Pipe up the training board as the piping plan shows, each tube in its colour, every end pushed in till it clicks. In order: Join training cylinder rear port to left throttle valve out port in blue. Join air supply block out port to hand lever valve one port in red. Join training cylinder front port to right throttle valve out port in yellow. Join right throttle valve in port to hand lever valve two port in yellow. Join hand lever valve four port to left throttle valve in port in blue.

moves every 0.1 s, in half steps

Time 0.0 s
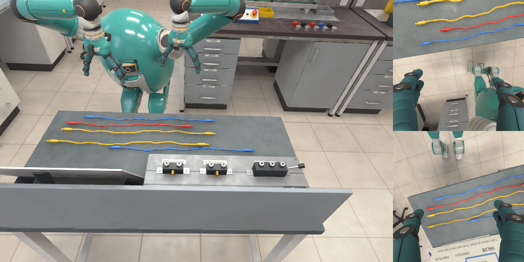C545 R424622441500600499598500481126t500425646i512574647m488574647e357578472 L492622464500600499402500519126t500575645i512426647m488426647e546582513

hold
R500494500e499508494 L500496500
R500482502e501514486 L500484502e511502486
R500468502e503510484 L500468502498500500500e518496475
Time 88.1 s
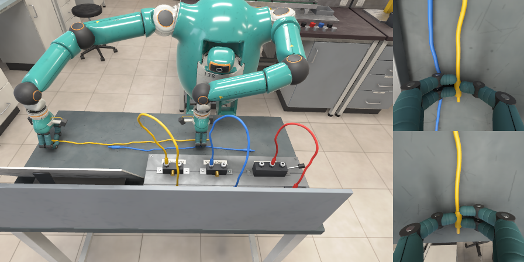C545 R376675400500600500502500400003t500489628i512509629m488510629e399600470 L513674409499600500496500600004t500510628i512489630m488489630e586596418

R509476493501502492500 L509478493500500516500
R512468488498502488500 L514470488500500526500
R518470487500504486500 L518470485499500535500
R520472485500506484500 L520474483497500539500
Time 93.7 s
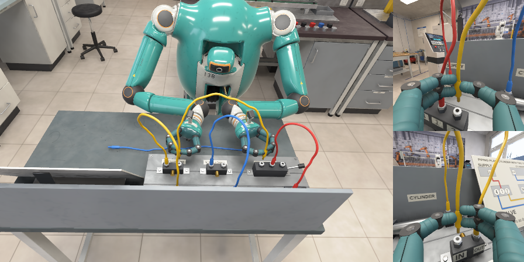C545 R496645369471498404404496529003t500489628i512509630m488510630e444652452 L567641369542497409409504458003t500510628i512490630m488489630e615646442

L502500500
hold
hold
hold
hold
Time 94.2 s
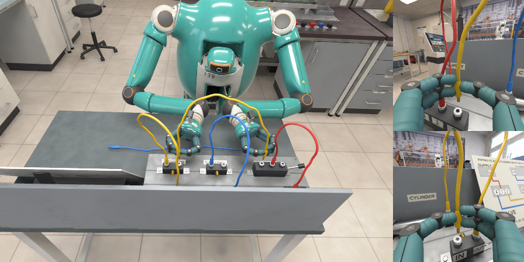C545 R496644369471498404404496529003t500489628i512509630m488510630e444652452 L567641369542497409409504458003t500510628i512490630m488489630e616644440

R502504502 L497506505506500499500
R505510505502500502500 L495512509510500499500e493512509
R505512505505500503500 L495512509510500499500e492518513
R503510504 L497510505510500499500e492516513
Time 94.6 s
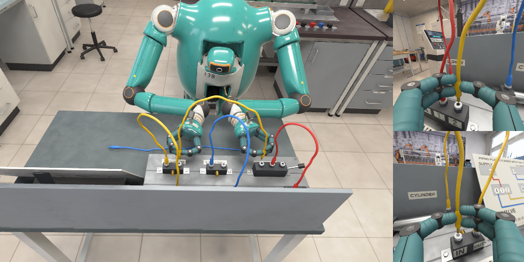C545 R497646370471499404405495529003t500489628i512509630m488510630e444653453 L566643370542502409409507458003t500510628i512490630m488489630e615646442

R500512498 L500512498e494514513
R499512492 L503512493e496514513
R499512490 L505512491e498514512
R497510490 L505510491e496514513
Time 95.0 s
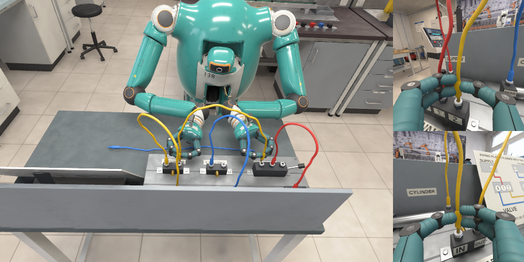C545 R497649369471499404405494529003t500489628i512509630m488510630e445653453 L567646370542505409409509459003t500510628i512490630m488489630e614649445

R497508492 L503508493500500500500e495512511
R499508494 L501508496e495512511
R499506494 L501504494e493512511
R499504494 L501504496e495512511
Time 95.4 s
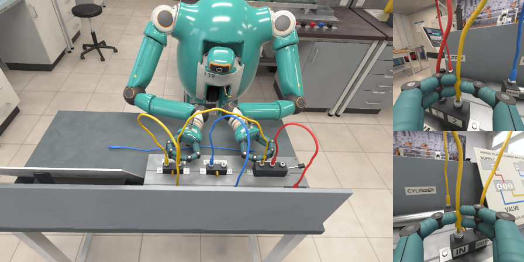C545 R497650367471499404405494529003t500489628i512509630m488510630e445653453 L567648368542505409409509458003t500510628i512490630m488489630e613652448

R500506498 L500508500e497508508
R500508502 L498510502
R500506502
hold
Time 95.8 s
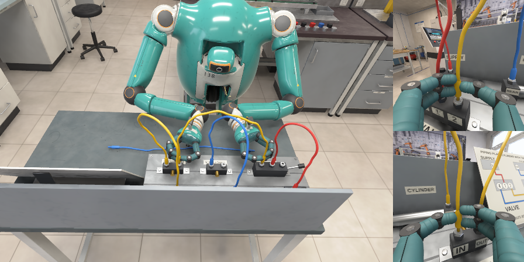C545 R497651367471499404405494529003t500489628i512510630m488510630e445653453 L567648368542505409409509459003t500510628i512490630m488489630e613653449

hold
R500514500502500500500 L500512500
R500522500e502502500 L500522500
R500526500502500500500e502502500 L498526500502500502500
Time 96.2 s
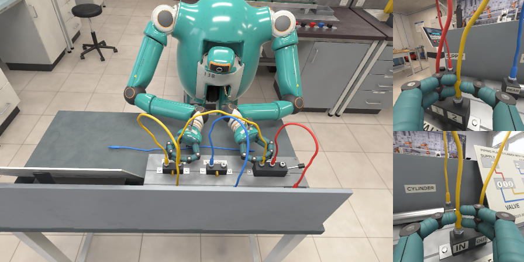C545 R497652368471499404405495529003t500489628i512510630m488510630e445653453 L567650369542504409409509458003t500510628i512490630m488489630e612654449

R500530498504500499500 L500530500504500501500
R500536498506500499500 L500536498506500501500
R500534498506500499500 L500534498
hold
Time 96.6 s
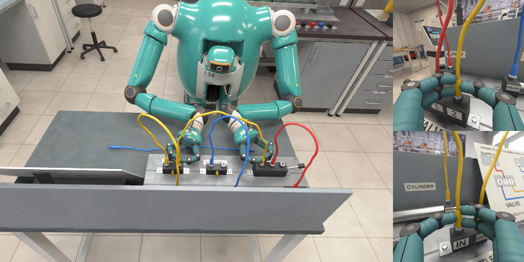C545 R497654368471500404405495529004t500489628i512510630m488510630e445653454 L567652369542505409409508459004t500510628i512489630m488489630e612654450

R500532498
R500520498504500501500 L500520498
R500508498502500502500t500517489i500484491m500484491 L500508498504500497500
R500500498498500502500 L498500498499500496500
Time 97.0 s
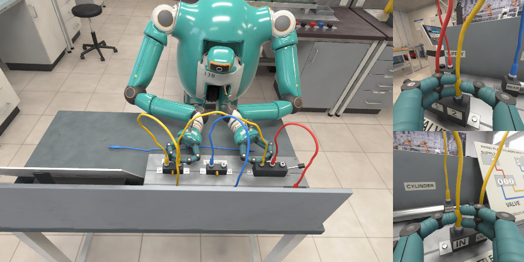C545 R497654368471501404404495529004t500489628i512510630m488510630e445654453 L567652369542507409409508459004t500510628i512489630m488489630e612655450

R500496498 L498496498
R500496498 L498494498498500498500
L498496498
R500504498 L498504498500500500500
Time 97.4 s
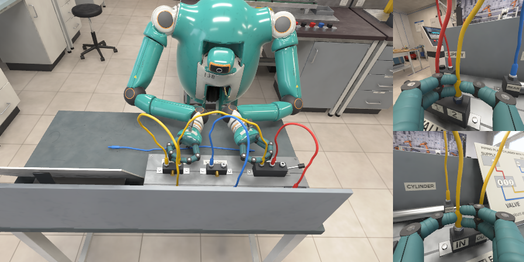C545 R497653368471500404405494529003t500489628i512510630m488510630e445654453 L567651369542505409409509458003t500510628i512490630m488489630e612655450

R500510498500500500500 L498510500t500484488m500516491
R500506498t500511492i500490493m500489493 L500506500t500489492i500510494m500511494
R500502498t500500499i500500498m500500498 L500502500t500500498i500500498m500501498
Rt500492502i500507500m500507500 L498500498500500500500t500508501i500493500m500494500
